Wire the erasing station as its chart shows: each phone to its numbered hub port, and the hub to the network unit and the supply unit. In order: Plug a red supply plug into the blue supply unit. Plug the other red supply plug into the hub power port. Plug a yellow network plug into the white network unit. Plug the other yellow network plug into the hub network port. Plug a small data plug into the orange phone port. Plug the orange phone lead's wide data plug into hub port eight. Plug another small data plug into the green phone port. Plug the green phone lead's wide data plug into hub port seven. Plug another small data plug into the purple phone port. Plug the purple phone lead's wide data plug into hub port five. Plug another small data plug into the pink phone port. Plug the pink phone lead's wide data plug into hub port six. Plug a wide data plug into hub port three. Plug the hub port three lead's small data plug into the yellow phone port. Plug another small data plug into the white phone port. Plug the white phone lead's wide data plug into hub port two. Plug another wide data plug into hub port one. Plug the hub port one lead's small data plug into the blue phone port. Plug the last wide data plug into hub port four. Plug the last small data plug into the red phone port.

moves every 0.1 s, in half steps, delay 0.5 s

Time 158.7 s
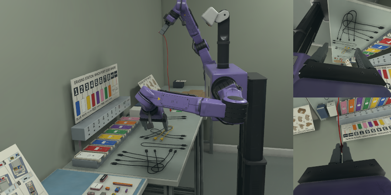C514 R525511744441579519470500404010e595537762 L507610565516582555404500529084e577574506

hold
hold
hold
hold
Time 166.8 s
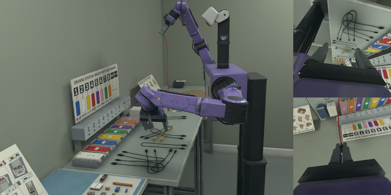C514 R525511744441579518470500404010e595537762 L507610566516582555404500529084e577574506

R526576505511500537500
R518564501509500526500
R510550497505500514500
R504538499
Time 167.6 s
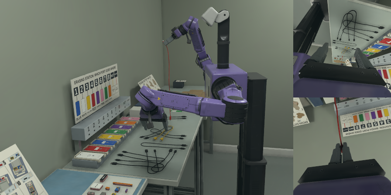C514 R531528745420555524471500404010e603565773 L507610566516582555404500529084e577574506

R539592578495500484500
R545598586494500479500e557594477
R545602589493500475500e565582471
R546610588490500467500
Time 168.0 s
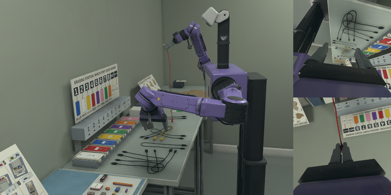C514 R532535745419553525470500404010e606572773 L507610565516582555404500529084e577574506

R549618588487500460500
R548628584484500449500
R543636580482500443500
R526644571484502442500
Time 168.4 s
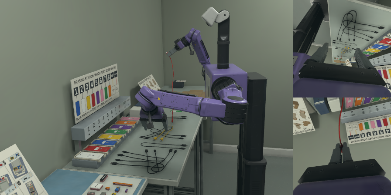C514 R537549757423560523471500404010e614588771 L507610566516582555404500529084e577574506

R509650561486502448500e516508491
R486650548489502456500e495518496
R471652537489500463500e482524499
R459650531490500467500e472522503
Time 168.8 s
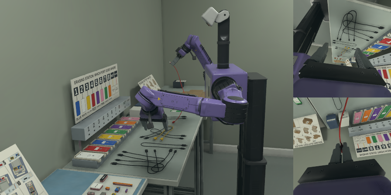C514 R545568771437575518471499404010e624598766 L507610565516582555404500529084e577574506

R455650529491500469500e465516507
R453648528493500470500
R453646528493500470500
R452644529494500472500e449490519
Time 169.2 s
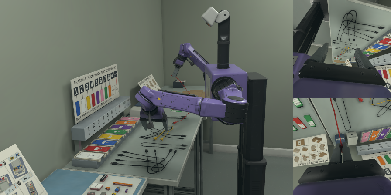C514 R548593782463592511471499404010e628599764 L508610565516582555404500529084e577574506

R449640531493500475500e438474524
R439622536496500481500e431442532
R430600540497500490500e421400538
R424576542e404360535
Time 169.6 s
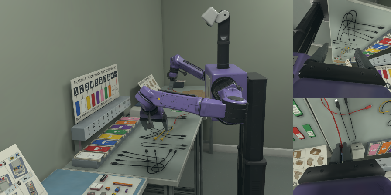C514 R541618788482598504471499404010e623601765 L507610566516582555404499529084e577574506

R423556544501500502500e380336518
R425542540e366352496
R427532536505502504500e367400480
R431526525
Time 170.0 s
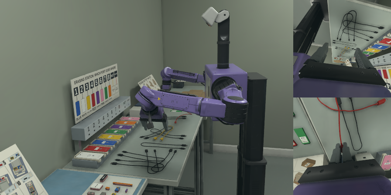C514 R533642792499600499471499404010e613596769 L507610566516582555404499529084e577574506

R442522516
R460514507501498504500
hold
hold
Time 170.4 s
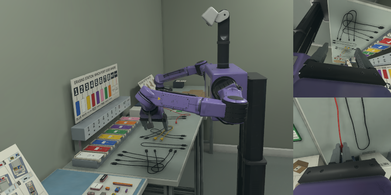C514 R521654799502600498471498404010e595572773 L507610566516582555404499529084e577574506

hold
hold
hold
hold
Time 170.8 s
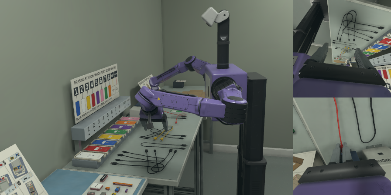C514 R512658802501600500470500405010e579566769 L507610566516582555404500529084e577574506

R494500502
R488500504500502500500
R484498505
R479498506
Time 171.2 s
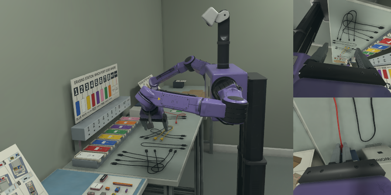C514 R511658802500600500471500404010e579566769 L507610565516582555404500529084e577574506

R478498507
R478500507
R478500507
R475500507501500502500
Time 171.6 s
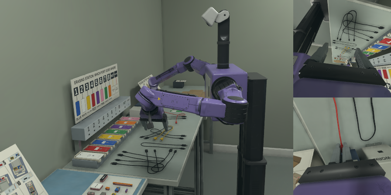C514 R510658803500600500470500404010e577566769 L508610566516582555404500529084e577574506

hold
R481500504
hold
hold
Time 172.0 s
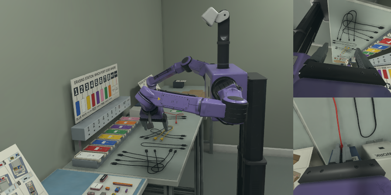C514 R507658804501600499470500405010e573566767 L508610565516582555404499529084e577574506

hold
hold
hold
R493500500
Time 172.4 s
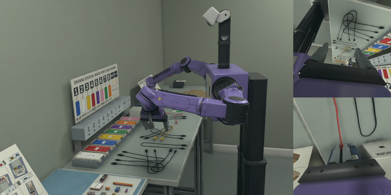C514 R506658804501600500470500405010e570567766 L508610565516582555404499529084e577574506

R496500498500500503511
R497500500
hold
R503500500
R506498501 L501498502500502500500
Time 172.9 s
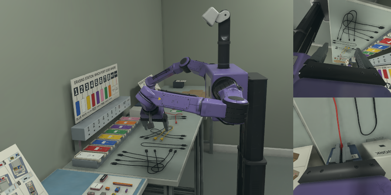C514 R505658804501600500470500405010e570567766 L508610565516582555404499529084e577574506

R506494501
R506488501500500500519
R509474498
R520460493500496500500 L500500497
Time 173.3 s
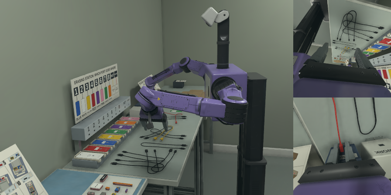C514 R504658804500600500470500405021e570567766 L507610565516582555404500529084e577574506

R554462485501486502500e596494530
R587472476501476504500e655540543 L503500498
R603484464499468506500
R601492461500466507500e680658512
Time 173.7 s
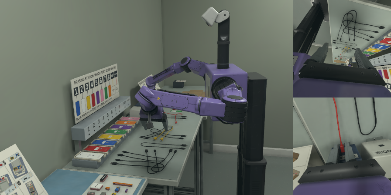C514 R505657804500600500470500405029e571567766 L507610566517582555405500530084e576573506

R594494462500466507500e649660485
R607490466502466506500
R626486467502462506500
R636490465502460506500
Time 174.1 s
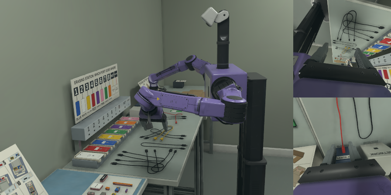C514 R513651802499600500476500403040e585565771 L507610565517582555405500530084e576573506

R636500467500462507500e619578422
R605518476500470503500e586558435
R560534487
R524536495499492498500
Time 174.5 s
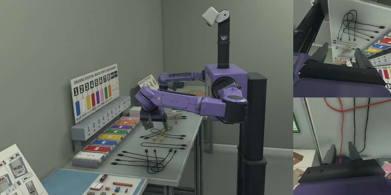C514 R529650796494600499495499400040e612591771 L508610566517582555405500530084e577574506

hold
hold
hold
hold
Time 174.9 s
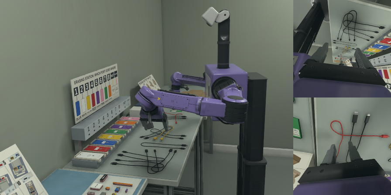C514 R550649790489599499516500401040e632605759 L508610565517582555405500530084e576573506

hold
R497490490500492500500
R496480475500480500500
R494478449500456500500e504496499
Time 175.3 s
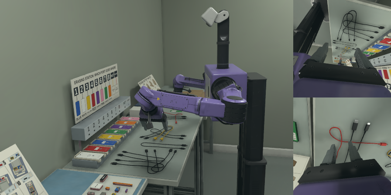C514 R552654790489599498520500402040e634608756 L507610566517582555405500530084e576574506

R492482426500436500500e505500496
R488488408500422500500e502504496
R487490400500416500500e499502498
R487490400499414498500e495500504
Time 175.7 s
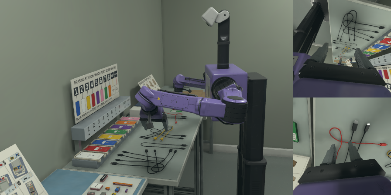C514 R553654789489599498521500402040e634608756 L507610566517582555405500530084e576574506

R488490398499414498500e492498506
R487490400500414500500e487496510
R488492401500414500500e481496512
R489502406500418500500e480498513
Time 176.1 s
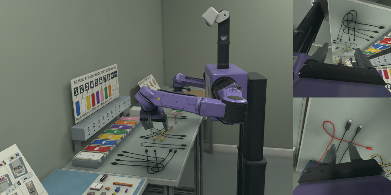C514 R551650779490599495549500413040e635608756 L508610566517582555405500530084e576574506

R492512416499428498500e478502511
R494528442499450498500
R497534470
R497528490498490501500
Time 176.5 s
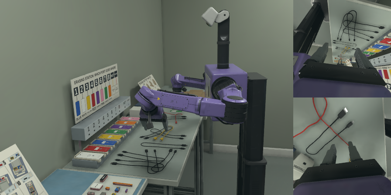C514 R549649762494599491585500447040e634607757 L507610566517582555405500530084e576574506

hold
R500506500
hold
hold
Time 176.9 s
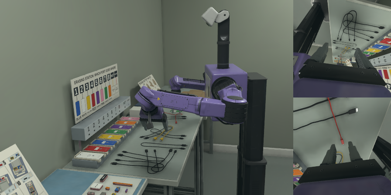C514 R547650748499600490599500486040e631607758 L507610565517582555405500530084e576574506

hold
R499522498500498500487
R498542497e500522487
R498560497500496500500e498530481
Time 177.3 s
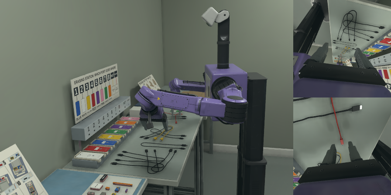C514 R547654747499599490600500491040e631609758 L508610566517582555405500530084e576574506

R496562498e500530480
R499552498e501524482
R500538500e502518486
R500520500
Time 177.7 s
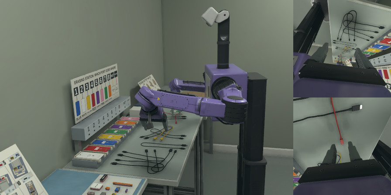C514 R547654747499599490600500491027e631609757 L507610566517582555405500530084e576574506

hold
hold
R500500500500500500473
hold
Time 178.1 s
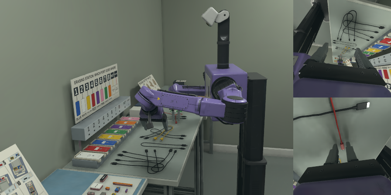C514 R547664746500599490600500493027e631614755 L507610566517582555405500530084e576574506

hold
hold
hold
hold
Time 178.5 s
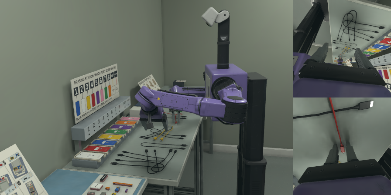C514 R547667746499599490600500493027e631615754 L508610566517582555405500530084e576574506

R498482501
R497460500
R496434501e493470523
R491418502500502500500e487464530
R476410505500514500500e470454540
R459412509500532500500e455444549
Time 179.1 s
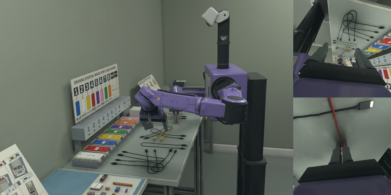C514 R547667746499599490600500493010e631615754 L507610566517582555405500530084e576574506

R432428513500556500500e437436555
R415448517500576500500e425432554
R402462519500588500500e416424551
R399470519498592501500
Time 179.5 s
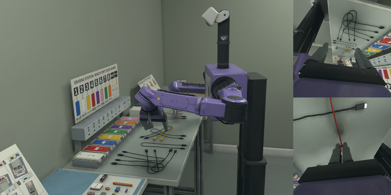C514 R546656747499599490600500492010e630611757 L508610566517582555405500530084e576574506

R397470520500594503500
R398470522500594503500
R397470523501594502500
R397470523501594502500
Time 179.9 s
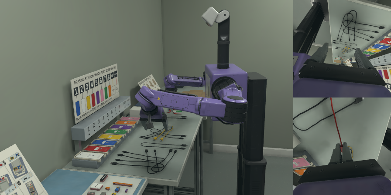C514 R535645749497600491592500461010e621601765 L508610566517582555405500530084e577574506

R397470523501594502500
R397472523500594503500
R395474524500592503500
R392476526500586503500
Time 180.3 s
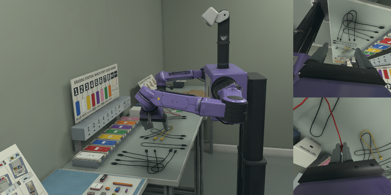C514 R518640752493600494560499420010e606585772 L508610566517582555405500530084e577574506

R395484527501568502500
R399494526501546502500e403478451
R409504526501524502500
R421510525
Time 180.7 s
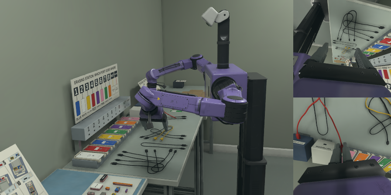C514 R501635755491600499510500401010e589563771 L507610566517582555405500530084e577574506

R436512521
R449512516
R468508511
R485504506501500502500
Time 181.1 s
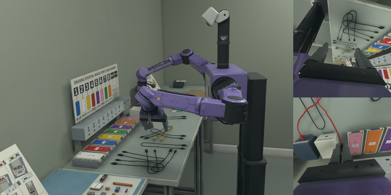C514 R484632760491600502473500404010e571552763 L507610565517582555405500530084e577574506

hold
hold
hold
hold
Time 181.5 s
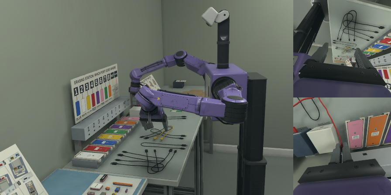C514 R473634762491600503471500404010e559554756 L507610566517582555405500530084e577574506

R494500505
R489500506
R483500508
R482500509
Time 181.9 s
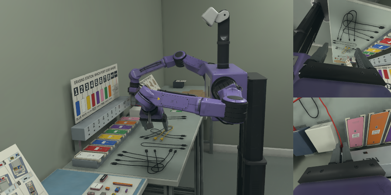C514 R472634763490599503470500404010e558555755 L508610566517582555405500530084e577574506

R479500508
R478500507
R476500508
R474500509
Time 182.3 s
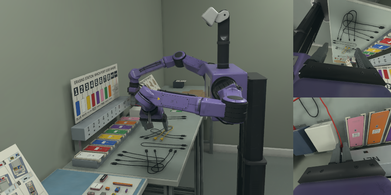C514 R471634764490599503471500404010e557555755 L507610566517582555405500530084e576574506

R476500508
R479502508
hold
hold
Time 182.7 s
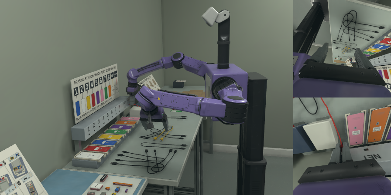C514 R469634764491600503471500404010e554557753 L508610565517582555405500530084e576574506

hold
hold
R494502505
R498502504501500504511
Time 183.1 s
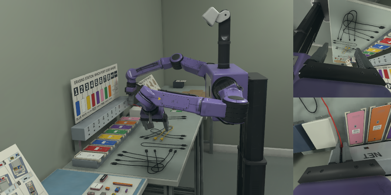C514 R467634765492600502471500404010e551559751 L508610565517582555405499530084e576574506

R500500503
hold
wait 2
R503492498
R503488498500500500519
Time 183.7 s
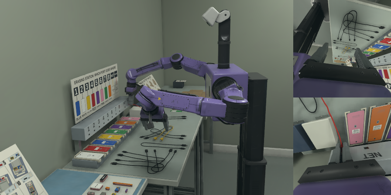C514 R467634765491600503471500404010e552558751 L508610565517582555405499530084e577574506

R509474498
R522462493500494500500
R558460481500478497500e563474540
R595470460500460497500
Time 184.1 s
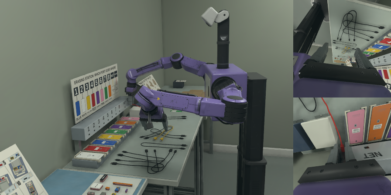C514 R467634765490599503471500404021e553557752 L507610565517582555405500530084e576574506

R608490431499446496500
R601508401499440496500
R580522377498438494500
R565530363500438493500e520502510
